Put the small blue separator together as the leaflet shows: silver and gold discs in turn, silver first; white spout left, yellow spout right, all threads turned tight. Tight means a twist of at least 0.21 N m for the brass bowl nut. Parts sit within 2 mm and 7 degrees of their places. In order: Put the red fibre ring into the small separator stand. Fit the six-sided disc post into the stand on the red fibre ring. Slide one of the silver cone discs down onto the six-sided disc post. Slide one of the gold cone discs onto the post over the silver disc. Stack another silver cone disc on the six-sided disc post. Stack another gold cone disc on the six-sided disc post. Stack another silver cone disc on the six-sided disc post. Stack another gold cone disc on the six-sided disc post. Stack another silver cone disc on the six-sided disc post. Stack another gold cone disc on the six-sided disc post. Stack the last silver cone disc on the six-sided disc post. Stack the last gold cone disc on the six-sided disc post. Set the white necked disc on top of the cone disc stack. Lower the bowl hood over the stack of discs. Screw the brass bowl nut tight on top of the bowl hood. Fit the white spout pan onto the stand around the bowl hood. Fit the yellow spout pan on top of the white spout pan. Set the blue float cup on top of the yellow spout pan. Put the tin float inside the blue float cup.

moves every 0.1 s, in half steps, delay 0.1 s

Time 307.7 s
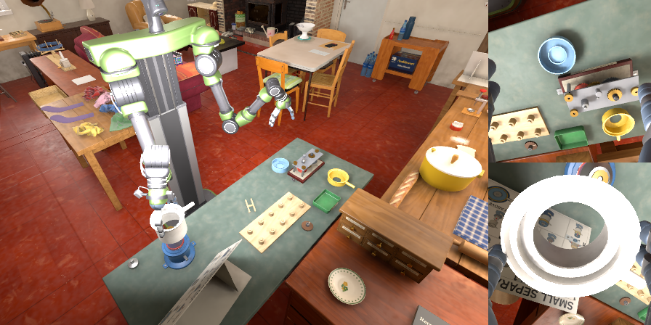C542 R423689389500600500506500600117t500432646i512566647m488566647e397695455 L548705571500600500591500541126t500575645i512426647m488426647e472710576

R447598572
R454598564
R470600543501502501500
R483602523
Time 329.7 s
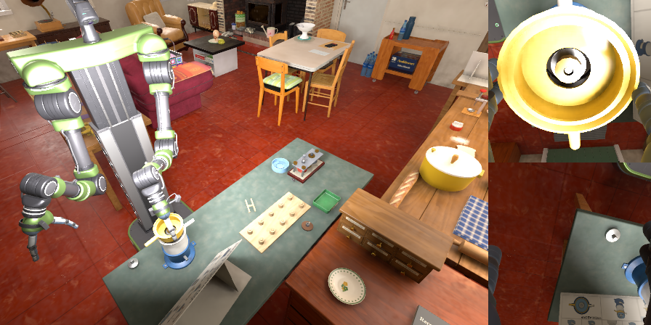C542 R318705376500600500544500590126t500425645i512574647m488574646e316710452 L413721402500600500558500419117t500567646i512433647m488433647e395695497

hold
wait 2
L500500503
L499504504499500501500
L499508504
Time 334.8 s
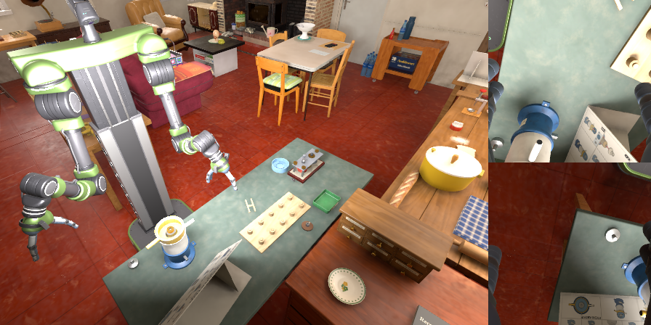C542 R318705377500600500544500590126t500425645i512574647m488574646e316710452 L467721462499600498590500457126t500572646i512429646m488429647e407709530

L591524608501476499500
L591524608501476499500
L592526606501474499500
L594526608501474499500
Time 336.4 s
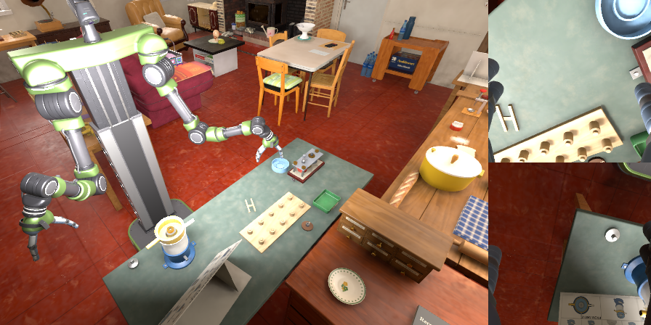C542 R319705377500600500544500590126t500425645i512574647m488574646e316710452 L529742532499600499599501514126t500572646i512429646m488429647e429705546

L581562595500474497500
L573570588501476499500
L553576563501478499500
L532572536501482499500
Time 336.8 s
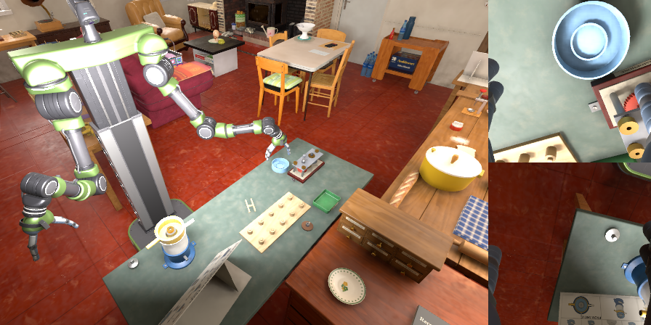C542 R319705377500600500544500590126t500425645i512574647m488574646e316710452 L542751546500600499596500527126t500572645i512429646m488429647e441699550

L512552514
hold
L497506500
hold
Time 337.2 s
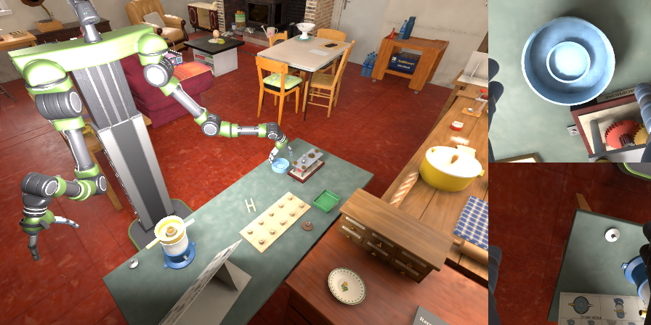C542 R319705377500600500544500590126t500425645i512574647m488574646e316710452 L548762553500600500593500536126t500572645i512429646m488429647e446696551

hold
hold
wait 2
L497498497
hold
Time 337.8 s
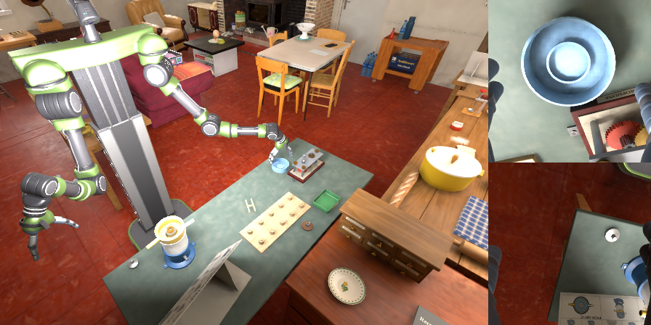C542 R319705377500600500544500590126t500425645i512574647m488574646e316710452 L548762553500600500593500536126t500572645i512429646m488429647e445696551

hold
L497496500
hold
hold
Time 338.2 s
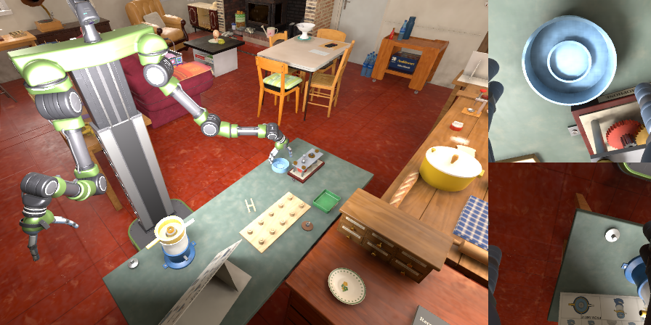C542 R319705377500600500544500590126t500425645i512574647m488574646e316710452 L548762552500600500593500536126t500572645i512429646m488429647e445696551

hold
L499524501
L499548501
L499564501
L497558500
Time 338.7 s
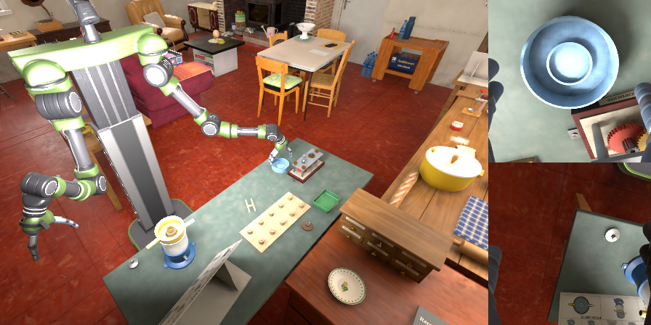C542 R319705377500600500544500590126t500425645i512574647m488574646e316710452 L548764552500600500593500536126t500572645i512429646m488429647e446696551

L497540500
hold
hold
hold
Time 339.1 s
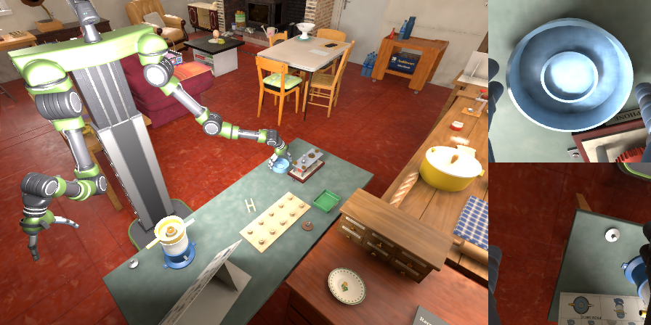C542 R319705377500600500544500590126t500425645i512574647m488574646e316710452 L548773552500600500593500536126t500572645i512429646m488429647e448694550

hold
Lt500492500i500509500m500507499
Lt500488500i500513500m500511499
Lt500489500i500512500m500511500
Lt500498500i500502500m500501500
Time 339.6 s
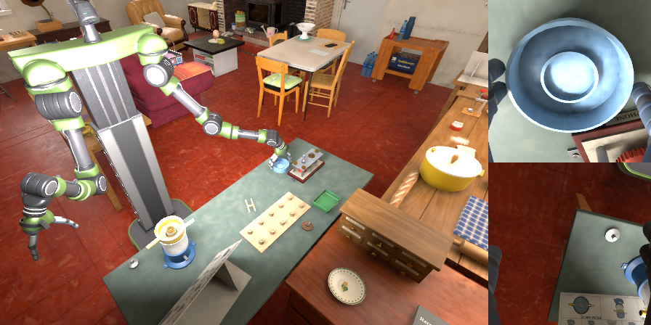C542 R319705377500600500544500590126t500425645i512574647m488574646e316710452 L548774552500600500593500536111t500565646i512437647m488436647e448694550

Lt500496501i500503501m500502501
Lt500493502i500505502m500504502
Lm500505501
Lt500493501i500508501m500506501
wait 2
Lt500493501
hold
L496492501
L486468497
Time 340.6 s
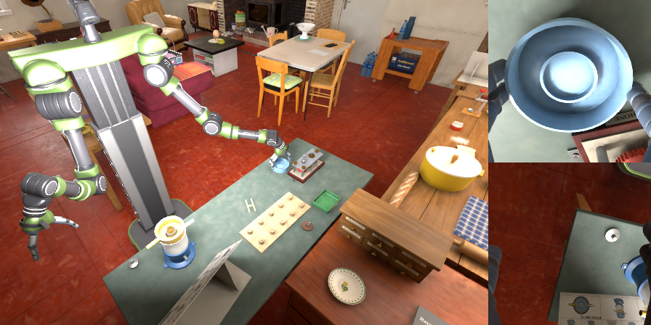C542 R319705377500600500544500590126t500425645i512574647m488574646e316710452 L548774552500600500593500536104t500561646i512440647m488440647e448694550

L470440491500502500500
L442420477500504500500
L415416464500506500500
L396422452500508500500
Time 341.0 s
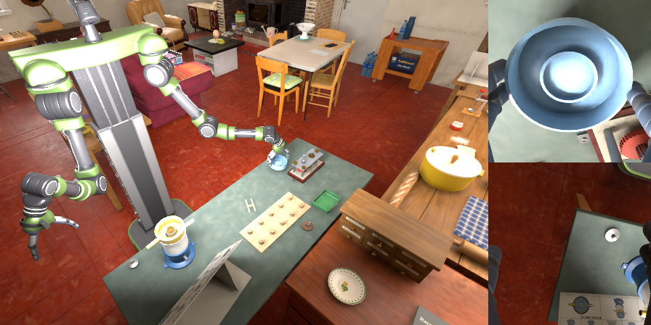C542 R319705377500600500544500590126t500425645i512574647m488574646e316710452 L542765550500600500594500535104t500561646i512440647m488440647e441699550

L387430447500508500500
L387436441499508501500
L387442438499508501500
L389444434500508503500
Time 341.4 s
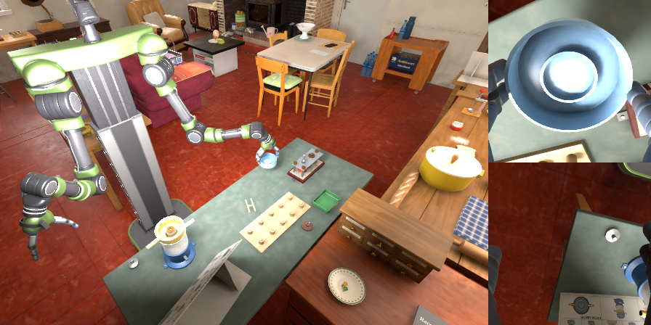C542 R319705377500600500544500590126t500425645i512574647m488574646e316710452 L524753541501600500595499531104t500561646i512440647m488440647e424708549

L389448431500508503500
L389448428500508503500
L389450425499508501500
L391452422499508501500
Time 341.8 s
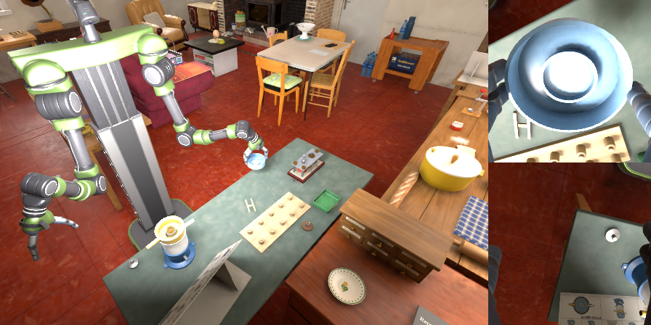C542 R319705377500600500544500590126t500425645i512574647m488574646e316710452 L506744530501600500597499526104t500561646i512440647m488440647e410712548

L394454420499508501500
L397456417499508501500
L398456412501508501500
L400456411501508501500
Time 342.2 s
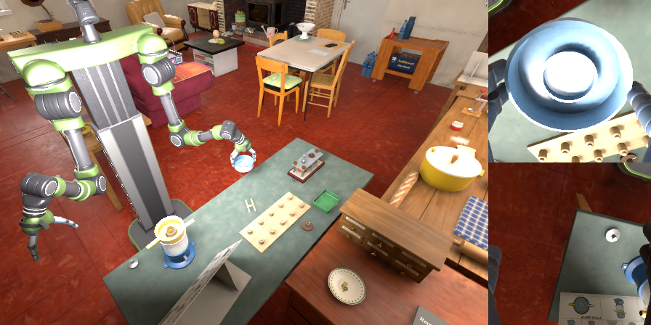C542 R319705377500600500544500590126t500425645i512574647m488574646e316710452 L488736516501600500598499521104t500561646i512440647m488440647e400713549

L401458410500508503500
L404458407499508501500
L405460405499510501500
L407460401499510501500
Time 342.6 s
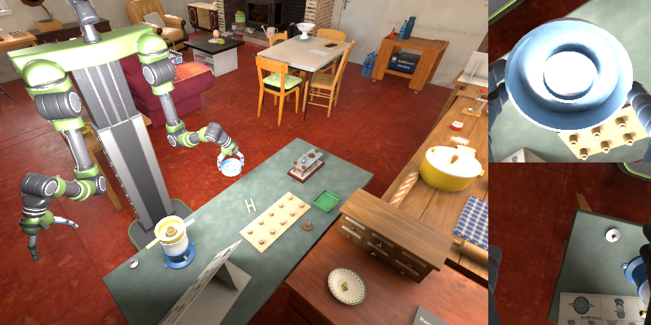C542 R319705377500600500544500590126t500425645i512574647m488574646e316710452 L473730503500600500598499517104t500561646i512440647m488440647e396713548

L409462398499510501500
L412462395499510501500
L414464394499512501500
L415464392499512501500
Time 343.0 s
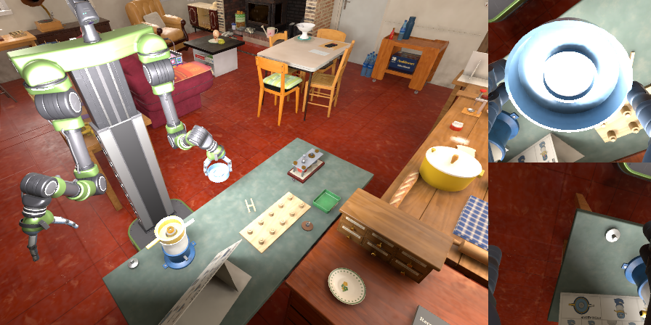C542 R319705377500600500544500590126t500425645i512574647m488574646e316710452 L458724486501600500599499512104t500561646i512440647m488440647e397713544

L418464392499512501500
L421466389499512501500
L423468389500514500500
L426470387500514500500
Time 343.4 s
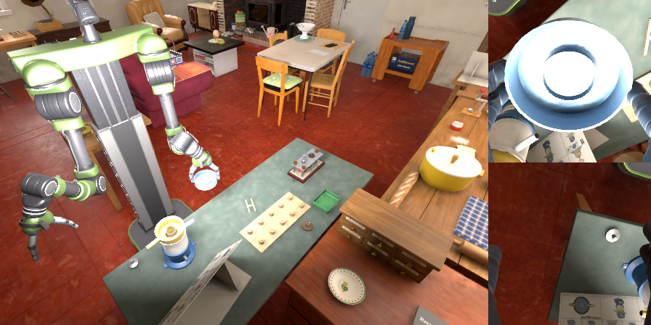C542 R318705377500600500544500590126t500425645i512574647m488574646e316710452 L444718468501600500600499505104t500561646i512440647m488440647e399711533

L428470385499514501500
L432472384499510501500
L433474382499508501500
L437476381
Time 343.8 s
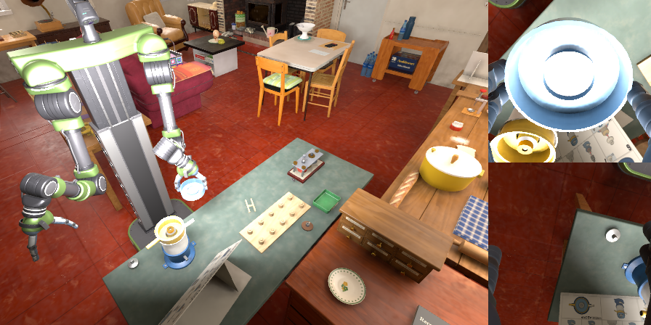C542 R318705376500600500544500590126t500425645i512574647m488574646e316710452 L431713445501600500600499497104t500561646i512440647m488440647e398706518

L440480378
L444484376
L449488375
L451498375
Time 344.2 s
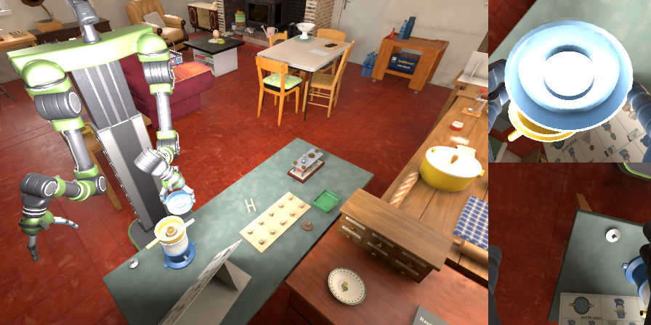C542 R318705376500600500544500590126t500425645i512574647m488574646e316710452 L421710424500600500600500495104t500561646i512440647m488440647e396698502

L459510379
L470532407
L482546438
L494540472
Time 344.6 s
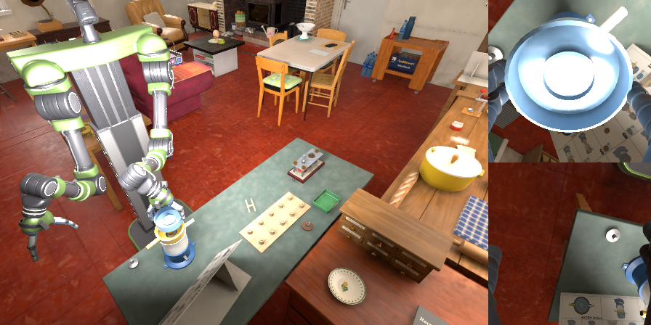C542 R318705376500600500544500590126t500425645i512574647m488574646e316710452 L414713405500600501600500495104t500561646i512440647m488440647e393687487

L500522492
hold
hold
hold
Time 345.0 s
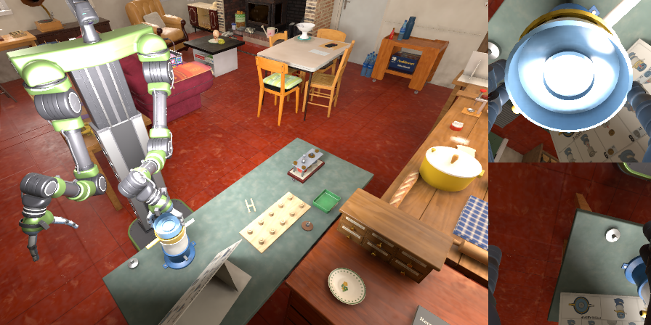C542 R318705377500600500544500590126t500425645i512574647m488574646e316710452 L414717402500600500600500495104t500561646i512440647m488440647e393686486

hold
hold
hold
L503498506
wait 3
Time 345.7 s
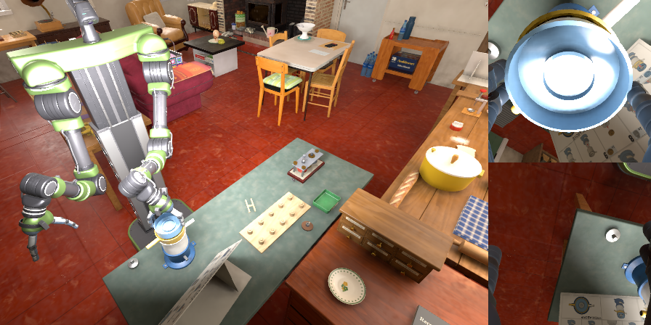C542 R318705376500600500544500590126t500425645i512574647m488574646e316710452 L414717402500600500600500495104t500561646i512440647m488440647e393686486

hold
L499498504
L499502504
L499504504
L500506503
L500506503
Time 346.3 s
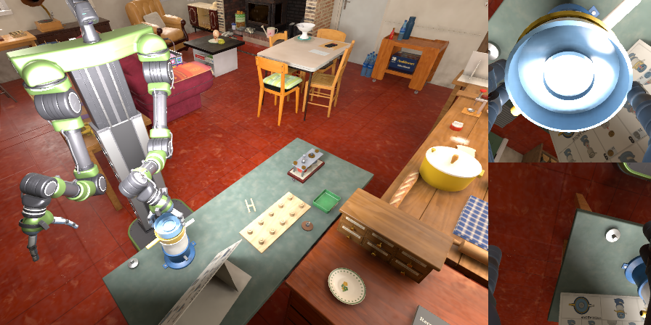C542 R318705376500600500544500590126t500425645i512574647m488574646e316710452 L414718403500600500600500495104t500561646i512440647m488440647e393686487

L500506503
L500506503
L500504503
hold
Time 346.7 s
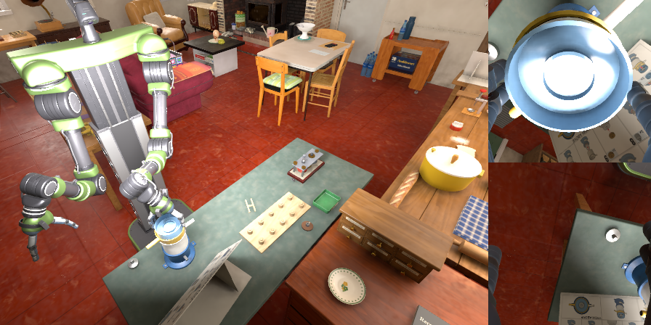C542 R318705376500600500544500590126t500425645i512574647m488574646e316710452 L414719402500600500600500495104t500561646i512440647m488440647e393687487

hold
hold
L501500504
L501500504500500503500
hold
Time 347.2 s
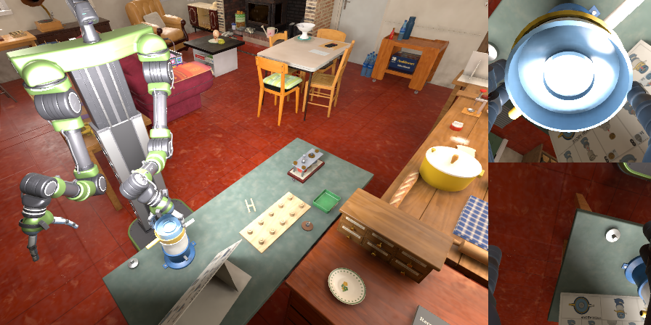C542 R318705376500600500544500590126t500425645i512574647m488574646e316710452 L414720403500600500600500495104t500561646i512440647m488440647e393687487

Lt500494501i500505501m500503500
L500498503500500500500t500498500i500502500m500501500
Lt500501500i500499500m500499500
Lt500502500i500498500m500498500
Lt500503500i500497500m500497500
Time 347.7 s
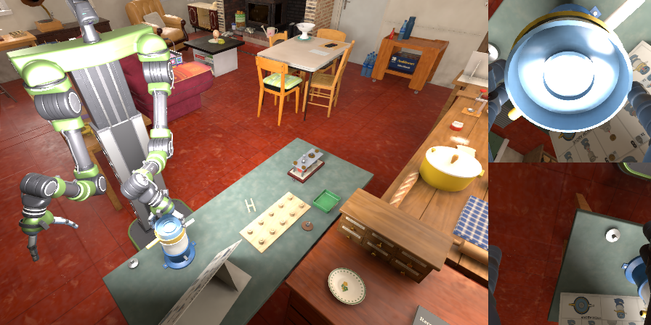C542 R318705376500600500544500590126t500425645i512574647m488574646e316710452 L414720403499600500600501495105t500562646i512439647m488439647e393687487

Lt500504500i500496500m500496500
Lt500506500i500494500m500495500
Lt500505500m500495500
hold
Li500499500
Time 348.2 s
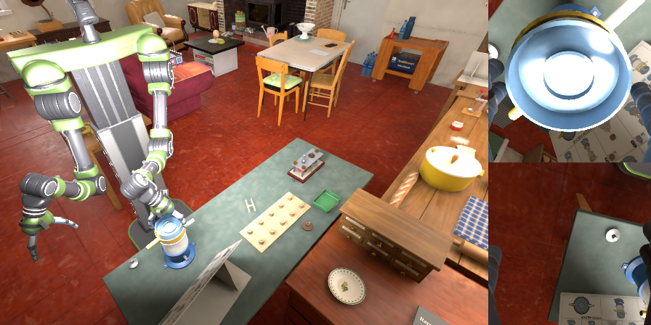C542 R318705377500600500544500590126t500425645i512574647m488574646e316710452 L414720403499600500600501495117t500568646i512433647m488434647e393687487

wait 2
L494472503500506500500
L486446500500514500500t500496500i500504500m500503500
L456430494500526500500t500489500i500512500m500511500
L428436488500536500500t500489500i500512500
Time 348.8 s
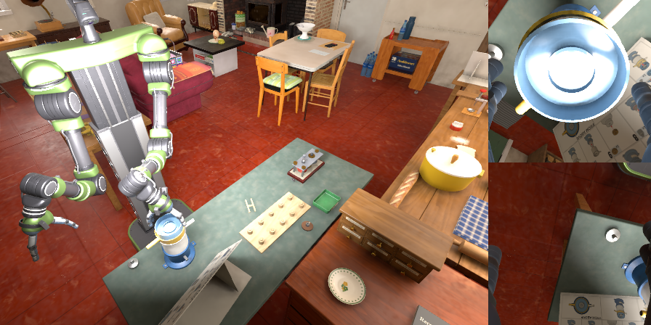C542 R318705376500600500544500590126t500425645i512574647m488574646e316710452 L413715402499600500600501491117t500567646i512434647m488433647e393686487

L401458485500542500500t500489500i500511500m500510500
L389482482500546500500t500489500i500512500m500510500
L385506480500546500500t500489500i500512500m500510500
L388524480500546500500t500489500i500512500m500510500
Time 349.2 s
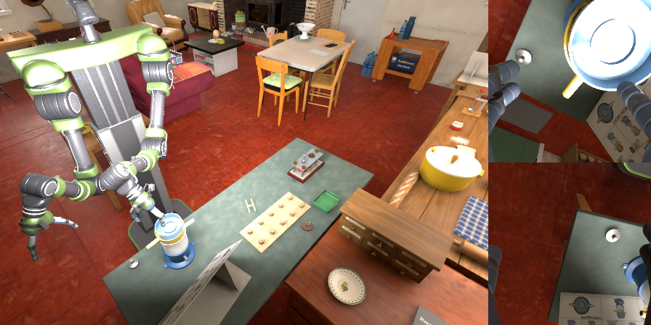C542 R318705376500600500544500590126t500425645i512574647m488574646e316710452 L397709399499600501594501467087t500553646i512449647m488447647e387684485

L392544482500546500500t500489500i500512500m500510500
L399558483499546501500t500489500i500512500m500511500
L408574486499546501500t500489500i500512500m500511500
L421584487499546501500t500488500i500512500m500512500
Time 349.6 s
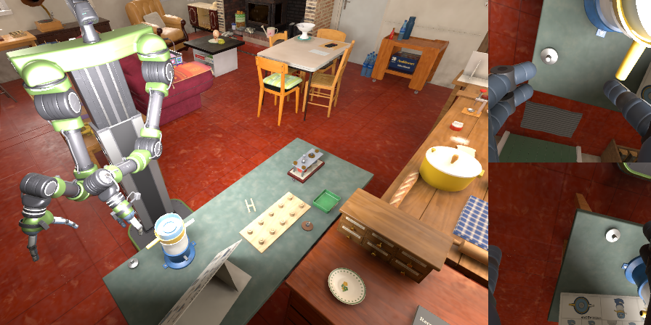C542 R318705376500600500544500590126t500425645i512574647m488574646e316710452 L379716395500600501582501443061t500539646i512463647m488459647e379685486

L433596491499544501500t500488500i500512500m500512500
L443602492499544501500t500489500i500505500m500513500
L455608495497544500500i500505500m500506500
L465612496497546500500t500496499i500504500m500506499
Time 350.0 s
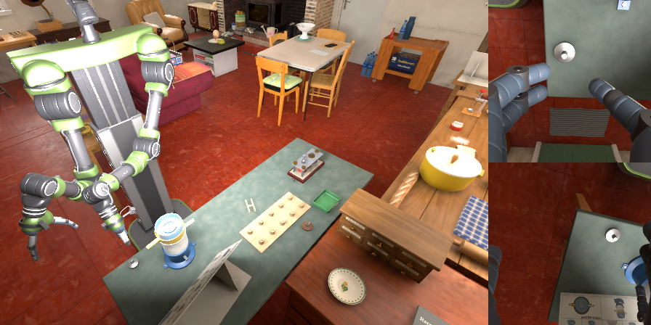C542 R318705376500600500544500590126t500425645i512574647m488574646e316710452 L367732393500600501565501424034t500526646i512474647m488473647e376687489

L476616499497546500500t500496499i500505500
L484614499499544501500t500499500i500502500
L493602502499540501500
L497582503499532501500t500501500m500501500
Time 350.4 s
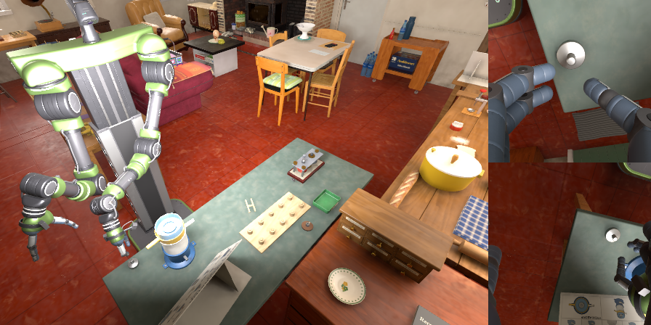C542 R318705377500600500544500590126t500425645i512574647m488574646e316710452 L363752392500600501542501409027t500522646i512478647m488477646e375690492

L500550503499520501500
L500524503
hold
hold
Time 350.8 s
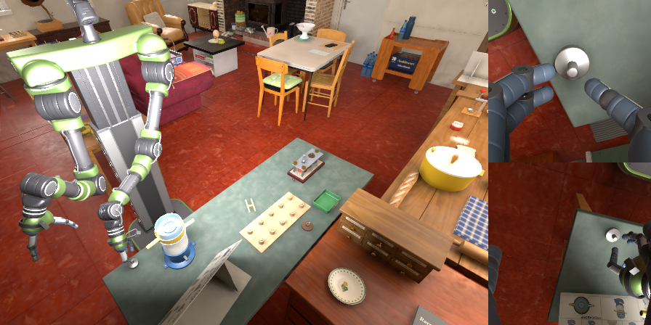C542 R318705376500600500544500590126t500425645i512574647m488574646e316710452 L363760392500600501532501405027t500523645i512478647m488478646e376690492

hold
L499510499499508499500
L499524496499516499500
L498538493500518500500
L497542494500516500500
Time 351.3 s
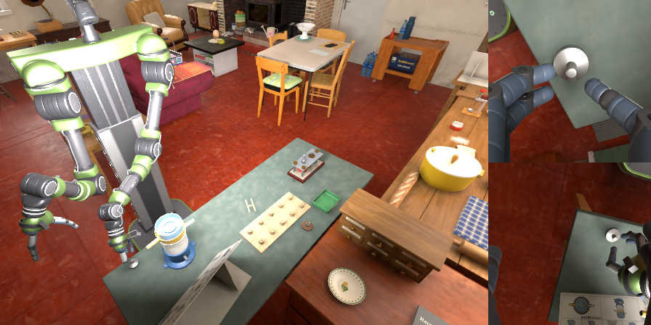C542 R318705377500600500544500590126t500425645i512574647m488574646e316710452 L363762392500600500529500404028t500523645i512478647m488478646e376689492

L499544496
L500540500
L500528503
hold
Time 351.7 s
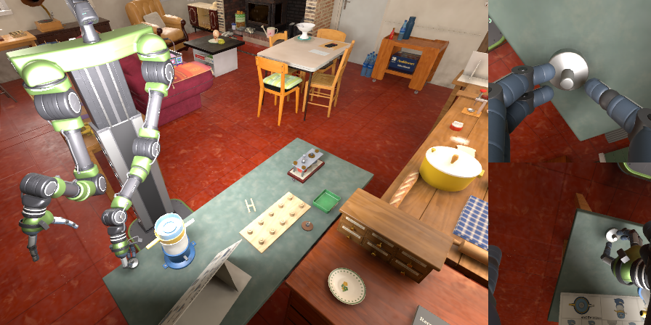C542 R318705376500600500544500590126t500425645i512574647m488574646e316710452 L362769391500600501521501402028t500523645i512478647m488478646e376686488

hold
hold
hold
Lt500495500i500505500m500505500
hold
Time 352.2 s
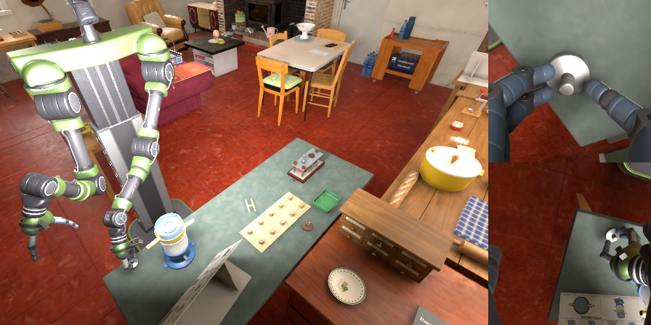C542 R318705377500600500544500590126t500425645i512574647m488574646e316710452 L362772391500600500521500402028t500523645i512478647m488478646e376685487

Lt500495500i500505500
Lt500495500i500505500m500505500
Lt500495500i500505500m500505500
Lt500495500i500505500
